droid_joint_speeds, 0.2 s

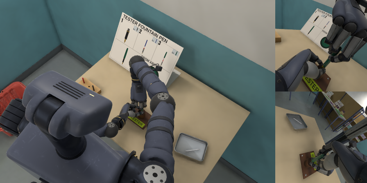R joints 71 -12 -100 35 95 -107 -163, 494 7 137, -1 0 -100, -85 -53 0, 10, tips 15 35 124, 24 60 126, 6 58 125, -10 40 66, -22 39 59. L joints 11 21 -64 91 -51 -51 158, 490 11 64, 58 -65 -50, -74 -67 0, 0, tips 15 -36 124, 17 -56 126, 7 -45 63, -10 -44 55, -22 -42 51. Torso joints 860. Base. Camera -85 -263 1274, 47 24 -85, 45 -89 0

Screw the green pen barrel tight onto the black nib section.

[-0.02, -0.01, 0.04, -0.07, 0.02, 0.00, 0.11, 1.00, 0.008, 0.055, -0.014, -0.003, -0.019, -0.007, -0.004, -0.021, -0.009, 0.000, -0.001, -0.015, 0.004, 0.000, -0.015, 0.00, 0.00, 0.00, 0.00, 0.00, 0.00, 0.00, 1.00, 0.010, -0.046, -0.031, 0.012, 0.035, -0.032, 0.000, 0.000, 0.000, 0.000, 0.000, 0.000, 0.000, 0.000, 0.000, 0.000, 0.000, 0.000, 0.00]
